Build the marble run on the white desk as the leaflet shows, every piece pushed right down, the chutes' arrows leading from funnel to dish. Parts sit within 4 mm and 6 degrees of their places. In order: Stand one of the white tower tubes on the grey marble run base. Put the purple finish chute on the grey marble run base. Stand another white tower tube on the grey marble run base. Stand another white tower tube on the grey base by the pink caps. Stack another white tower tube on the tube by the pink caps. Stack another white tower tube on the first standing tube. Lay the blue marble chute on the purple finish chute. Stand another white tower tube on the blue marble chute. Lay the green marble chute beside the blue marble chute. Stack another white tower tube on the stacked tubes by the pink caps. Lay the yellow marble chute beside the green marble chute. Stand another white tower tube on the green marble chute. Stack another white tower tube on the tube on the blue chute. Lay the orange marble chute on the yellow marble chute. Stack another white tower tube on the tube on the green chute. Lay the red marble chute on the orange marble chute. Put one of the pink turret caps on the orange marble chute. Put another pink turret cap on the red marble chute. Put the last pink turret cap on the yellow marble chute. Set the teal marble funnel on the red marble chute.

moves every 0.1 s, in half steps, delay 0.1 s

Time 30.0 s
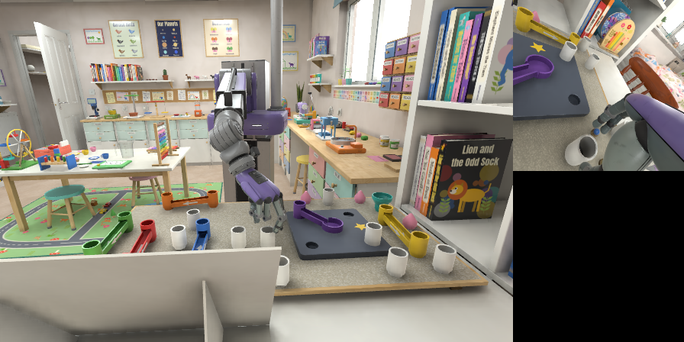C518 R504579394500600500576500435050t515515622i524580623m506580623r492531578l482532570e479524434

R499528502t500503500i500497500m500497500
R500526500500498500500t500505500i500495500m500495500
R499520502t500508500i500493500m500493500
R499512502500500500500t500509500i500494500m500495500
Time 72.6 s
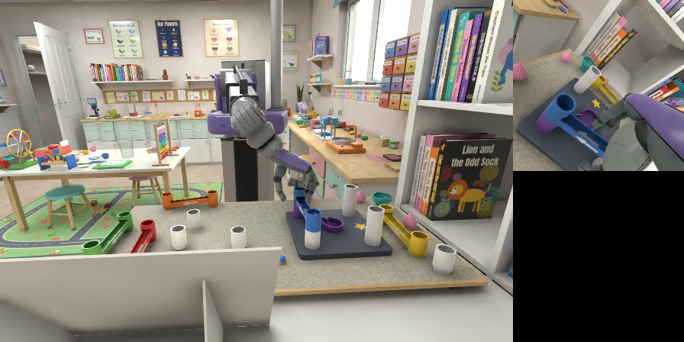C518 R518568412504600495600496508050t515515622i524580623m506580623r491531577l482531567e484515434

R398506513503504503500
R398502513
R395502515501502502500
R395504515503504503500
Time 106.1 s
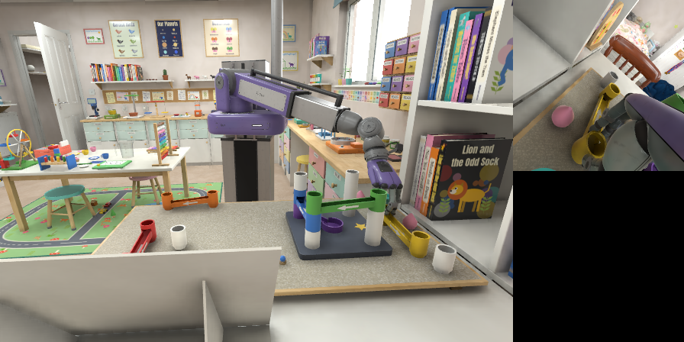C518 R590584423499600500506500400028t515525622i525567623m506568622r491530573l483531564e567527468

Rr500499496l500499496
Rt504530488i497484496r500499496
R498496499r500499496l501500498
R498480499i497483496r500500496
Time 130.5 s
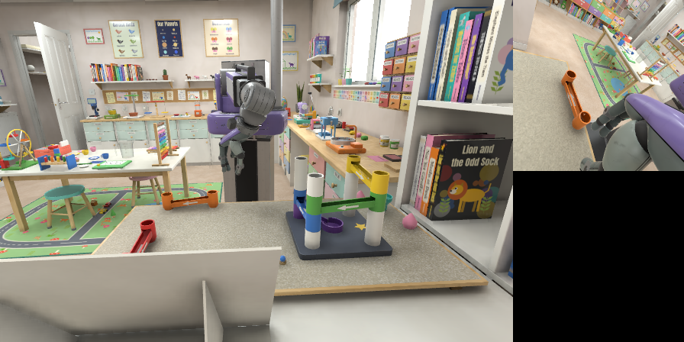C518 R477560443501600497431503572039t515520622i524574623m506574623r491531578l482532570e494506452

R430542531498536501500
R433532530498536501500
R435520529499536502500
R432506524500536500500
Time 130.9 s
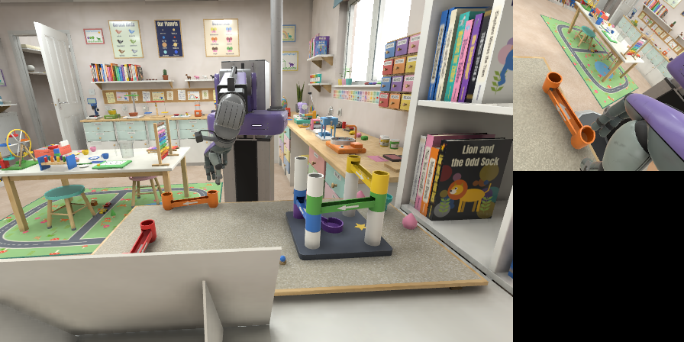C518 R462569450500600496453504588039t515520622i524574623m506574623r491531578l482532570e478514454

R433498522502536499500
R432496519504536499500
R439510515504532499500
R452530513504526499500
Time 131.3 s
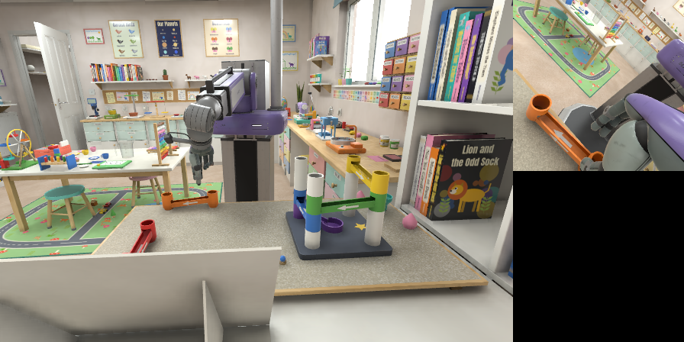C518 R448570454500600497478502598039t515520622i524574623m506574623r491531578l482532570e461515454

R471538508504516501500
R486534504502506501500
R495522503500502500500
hold
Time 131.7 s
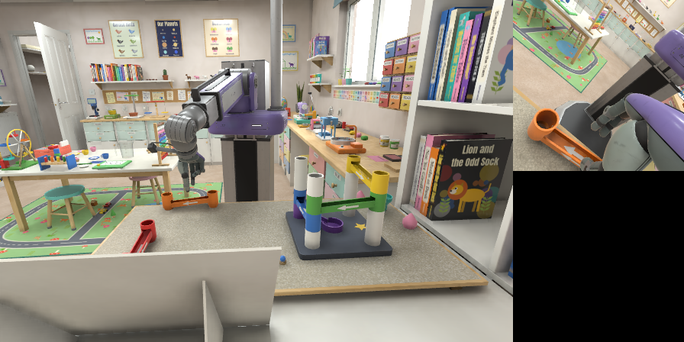C518 R441578456500600500491500600039t515520622i524574623m506574623r491531578l482532570e452522453

R500500500
hold
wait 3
R502500501
hold
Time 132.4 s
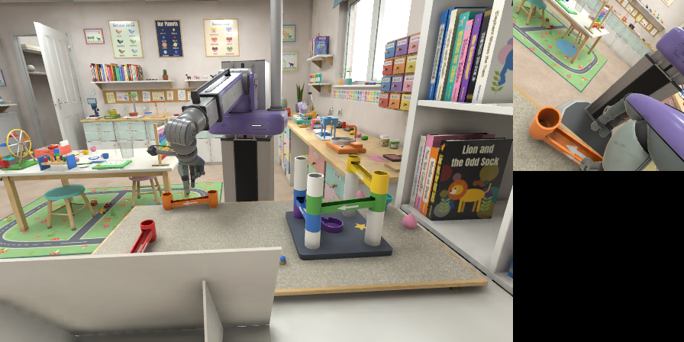C518 R441578456500600500491500600039t515520622i524574623m506574623r491531578l482532570e452522453

hold
hold
R498518501
R497538503t500501500i500497500m500498500
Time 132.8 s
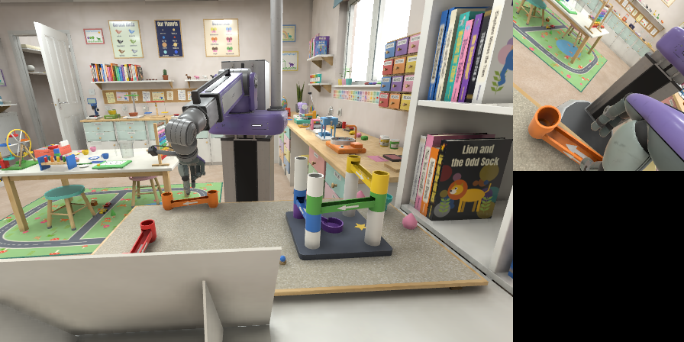C518 R441578456500600500491500600039t515520622i524574623m506574623r491531578l482532570e453522452

R498546501m500499500
R498542501t500507499i499494499m500496499r500500499
R499530502t500501500i500496500m500498500r501500500
R499516502t500503500i500494500m500495500
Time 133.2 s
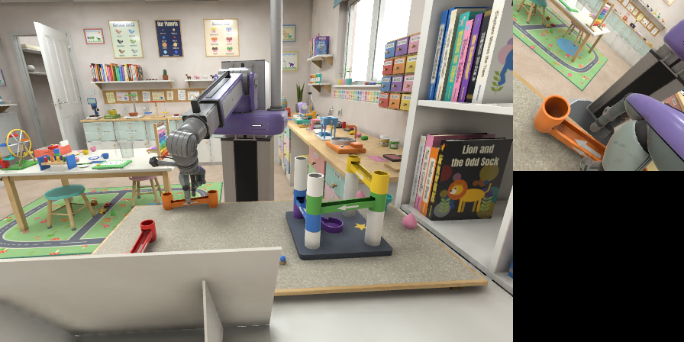C518 R441588456500600500491500600032t515524621i524570623m506572623r491531578l482532570e452531452

Rt500504500l500500501
Rt500508500i500495499m500495500
Rt500504500m500495500r499500500
R500500500t500498500i500499500m500495500
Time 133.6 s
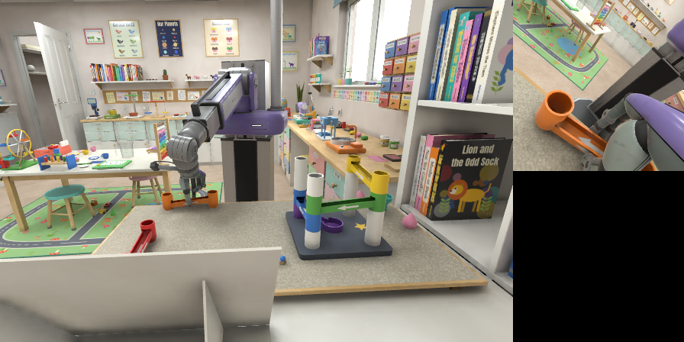C518 R441589456500600500491500600023t515528622i524565623m506567623r492531578l482532570e452531452

Rt501509497i499494499m500496498r500500498l501500499
Rt502522492i498488497m499492496r500499496l501499497
Rt503531487i497484496m499488494l502499496
Ri498485495r500499496l502499496
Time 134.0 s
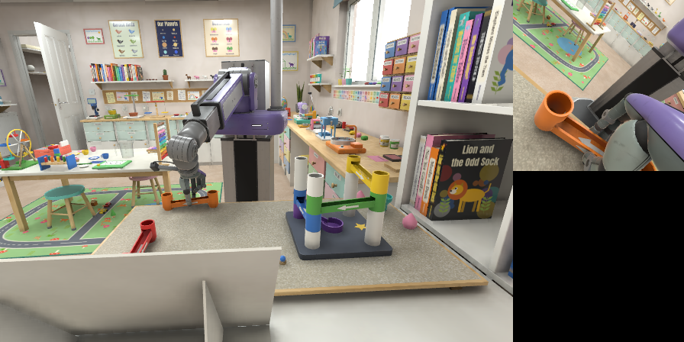C518 R441590456500600500491500600020t515528621i524563623m506564622r491531577l482532569e452532452

R499496502i498483495m500486494r500499496l502500496
R499480502t504527488m500487494r500499496l501499496
R500462500500496500500t504526489i498485496m500488495r500499496l501499496
R503452497500486500500t503525490r500499496l501499496
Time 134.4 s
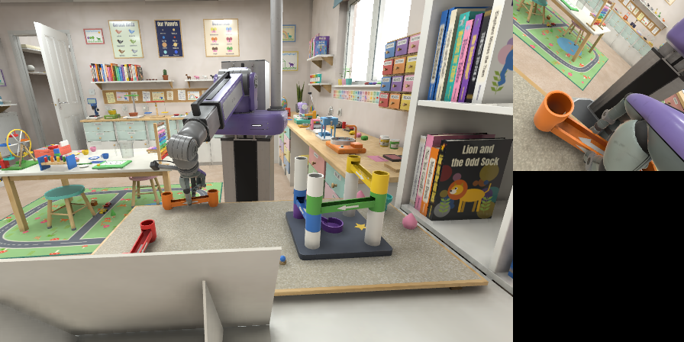C518 R441588456500600500491500600019t515530621i524563623m507564622r492530573l484531563e452530452

R507450492500476500500t503523491i497486496m499489496r500499496
R510458486500468500500t503521492i497487497m499490496r500499496l500500498
R516468482500462500500t503520493i498488497m499491497r500499496
R518476480500462500500t503519493r500500496l500501499
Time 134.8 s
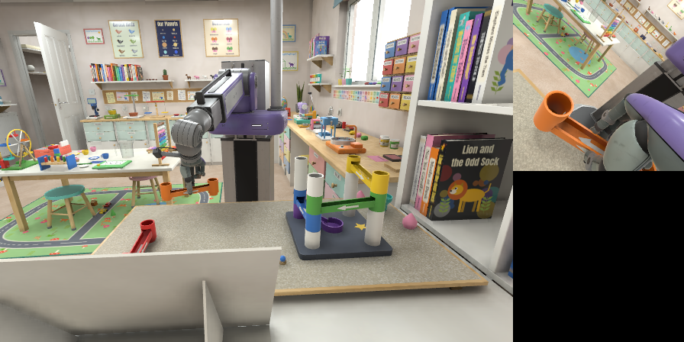C518 R443578454500600500476500597020t515529621i524564623m507564622r492529569l484530559e457522452

R521478479500462500500t503518494i499490497m499492497r500500496l500501499
R521480479500462500500t503517494i498491498m499493497l500501499
R523480478500462500500t503516495i498492498m499494498r500500497
R526478476500462500500t503515495
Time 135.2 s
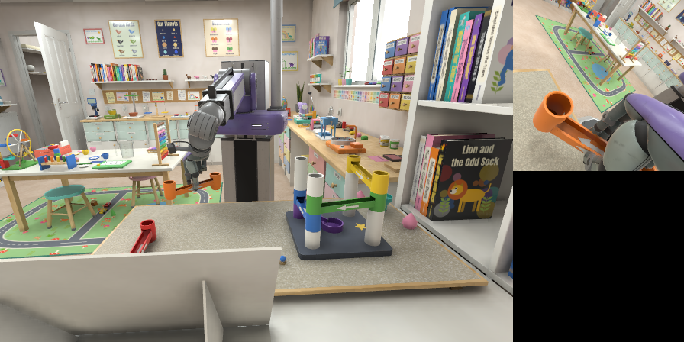C518 R447574449500600500449500586020t515529622i524563623m506564622r492528566l483531557e466518452

R527478479498462499500t503516495r500501498
R527478479498462499500t502517495
R529478479500460500500
R532476478500460500500
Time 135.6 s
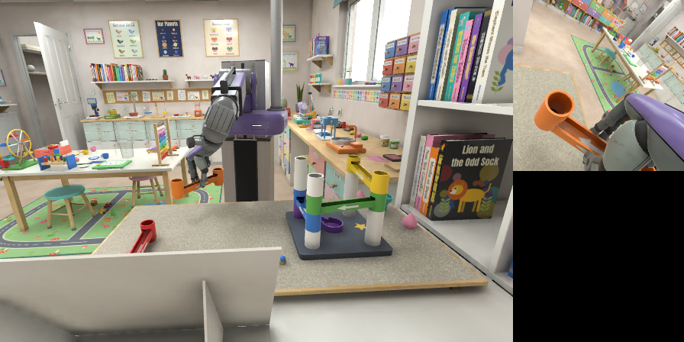C518 R453569444500600500427500568020t515528622i523563623m506564623r492529564l483531556e476514453

R533476479498462499500
R535476481498462499500
R535476481500462500500
R537474480500462500500
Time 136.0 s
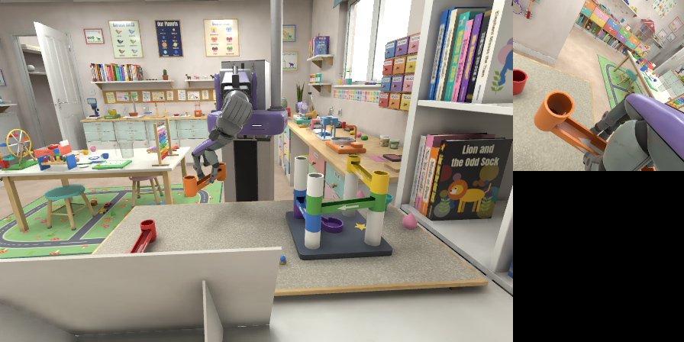C518 R461564439500600500409500540020t515528622i523563623m506564623r492529564l483531557e487509456

R539474480498462499500
R541476481498462499500
R541478481500462500500
R543476482500462500500t503516495m500495498
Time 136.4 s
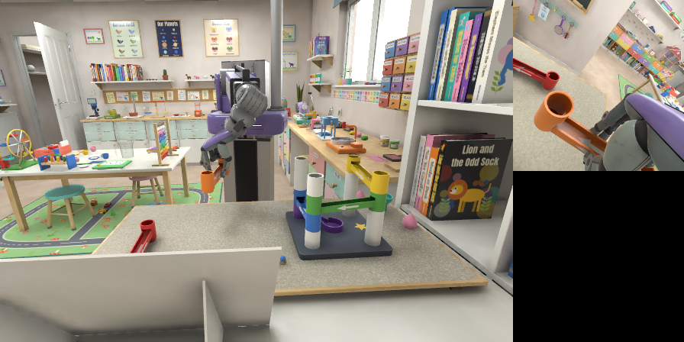C518 R469559435500600500401500516020t515528622i523563623m506564623r492529564l483531557e493506459

R545476482499462498500
R547478483499460498500
R546478485500460500500
R548478487500462500500
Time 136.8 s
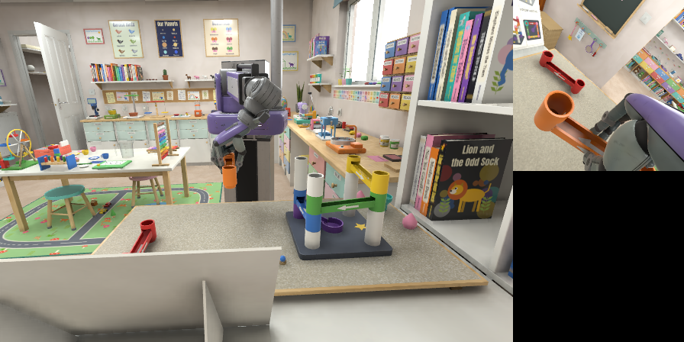C518 R479554430500600500401500487020t515528622i523563623m506564623r492529564l483531557e500502462

R550478488499462498500
R552478488499462498500
R552478488498462499500
R553480491500462500500
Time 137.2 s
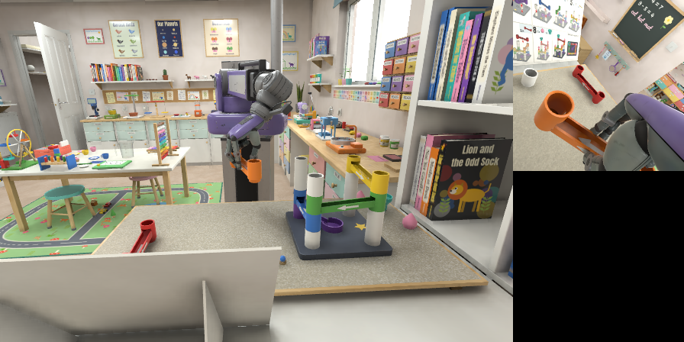C518 R492549427500600500410500456020t515528622i523563623m506564623r492529564l483531557e508498467

R554480493501462498500
R556478494499462498500
R558476494499460498500
R559478497500460500500
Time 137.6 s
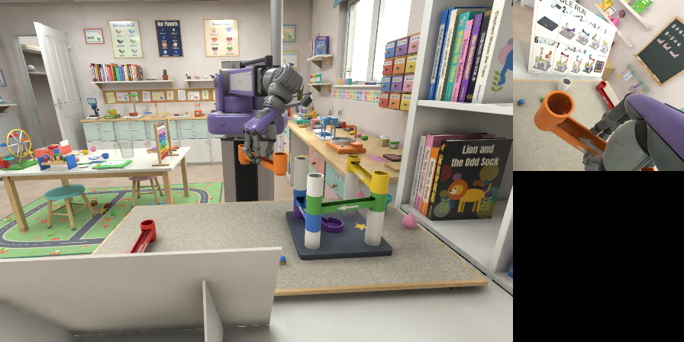C518 R502546425500600500424500435020t515528622i523563623m506564623r492529564l483531557e512495469

R559478499500462500500
R563476500499462498500
R563476500499462498500
R564476502501460498500
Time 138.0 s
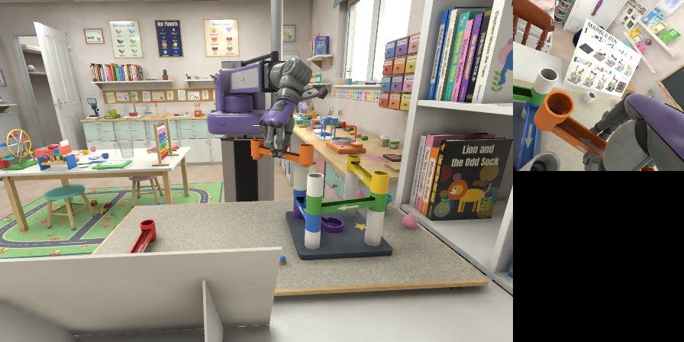C518 R516541424499600500445500416020t515528622i523563623m506564623r492529564l483531557e517492472

R563476504501460498500
R565476507501462498500
R566476511501462498500
R566476516501462498500
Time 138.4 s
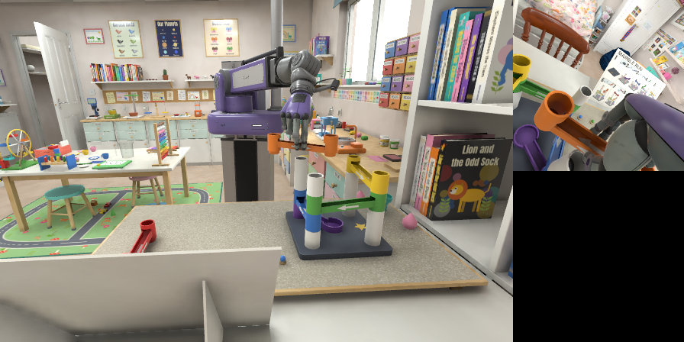C518 R530536425499600501472500404020t515528622i523563623m506564623r492529564l483531557e522488475

R564482517501462498500
R555498518501466498500
R544510519499474498500
R525520514501484498500
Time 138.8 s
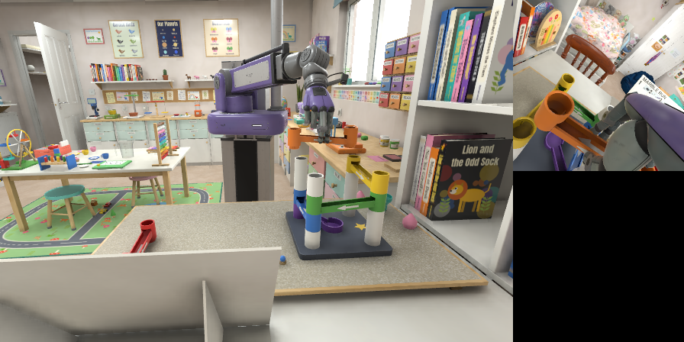C518 R544534428499600501499501400020t515528622i523563623m506564623r492529564l483531557e527485477

R508524507
R500516500
hold
R498498501
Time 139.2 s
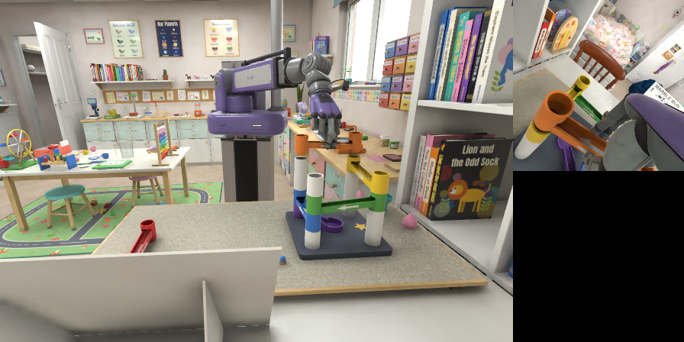C518 R548538430500600501506501400020t515528622i523563623m506564623r492529564l483531557e529489478

hold
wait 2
R500504500499502502500
R500510500499506504500
R500512500
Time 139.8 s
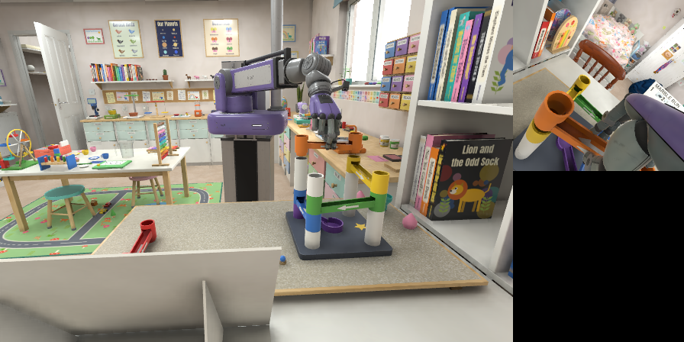C518 R548539430499600501505501400020t515528622i523563623m506564623r492529564l483531557e530490478

R498510501
R498510501
R498512501t502516494i499492498
R498512501
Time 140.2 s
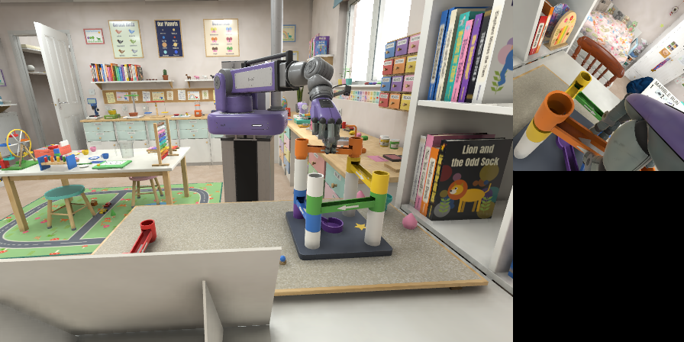C518 R548541430498600500503500400020t515528622i523563623m506564623r492529564l483531557e530492478

R498510501
Rt502518493i499489497m500493497
Rt502521492i499488497m500492497
Rt503523491i498487496m500491496
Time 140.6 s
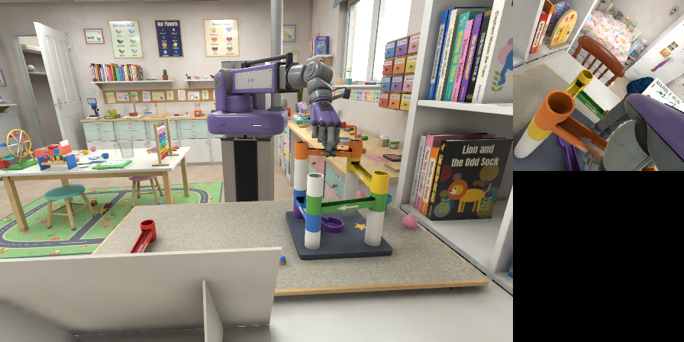C518 R548543430498600500503500400019t515529621i524563623m506564622r492529564l483531557e530493478

Rt503524490i498486496m499490496
Rt502519493i498490497m499492497
R498500499t501506498i500497499m500498499
R498498499t500499500i500501500m501500500r500500501
Rm500501500r500500501
Rt500499500i500501500m500501500r500500499
Ri500501500m500502500r500500499
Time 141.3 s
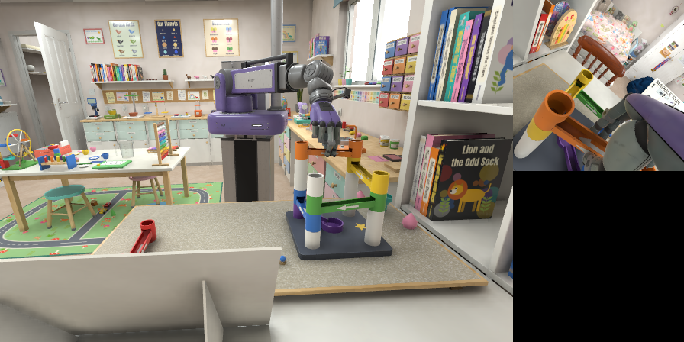C518 R548543430498600500503500400023t515527621i524565623m506566622r492529565l483531557e530493478

Rt500498500i500503500m500503500
Rt500498500
hold
R498494501t500498500i500503500m500502500r500500503l500500502
R498478501t500495500i500506500m500506500l499501505
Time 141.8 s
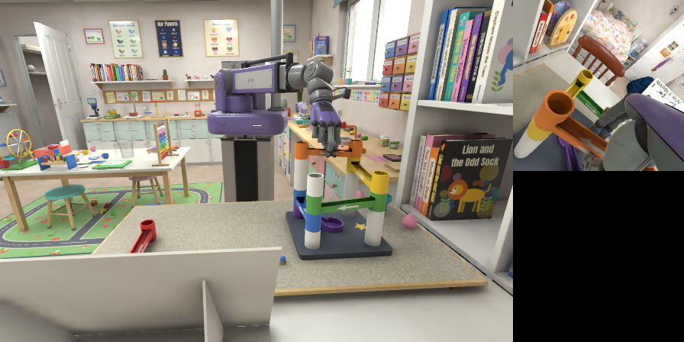C518 R548543430498600500503500400028t515525621i524568623m506568622r492529565l483531557e530493478

R497462497t500492500i500509500m500509500r499501509l500500506
R484456476t500491500i500510500m500509500l500501509
R470462453r499501506l500500506
R454482430500498500500r500501503l500501504
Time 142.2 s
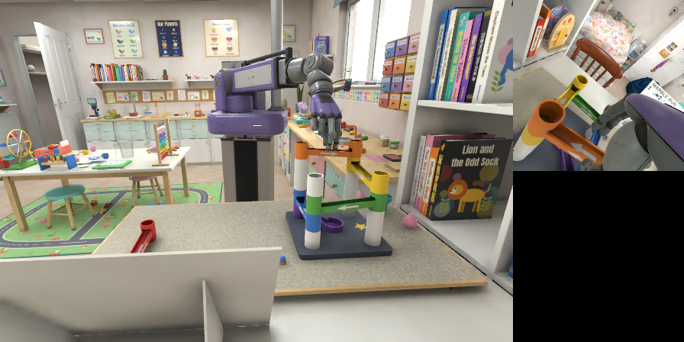C518 R547537428498600500503500400044t515518621i524577623m506577622r492530573l482531563e529488476

R442504416m500501500r500501503l500501502
R433516411498498499500l500501502
R430516412498496499500l500501502
R425516417498496499500l500500503
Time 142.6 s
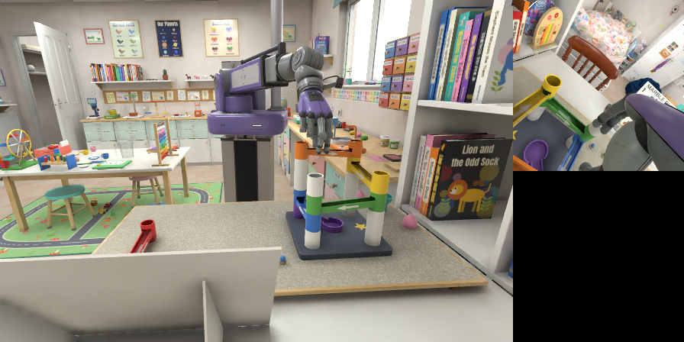C518 R535536411498600501505501400050t515515621i524580623m506580622r492531577l482532568e520487461

R420516420498496499500
R416518425498496499500
R415518429498496499500
R413522434498496499500
